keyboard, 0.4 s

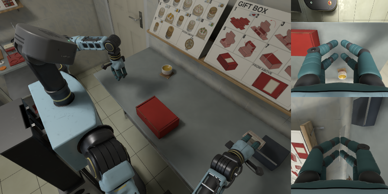R 394 668 322, 76 34 56, -27 94 -20, 0, tips 18 -5 131, 19 7 131, -19 6 131, -19 -6 130. L -193 668 764, 0 100 0, -60 0 80, 5, tips 19 10 131, 19 -11 131, -19 -10 131, -19 11 131. Base. Camera 1703, -5 75 66, 100 6 0

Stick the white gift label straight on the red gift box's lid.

R> d1 r33 L> r34
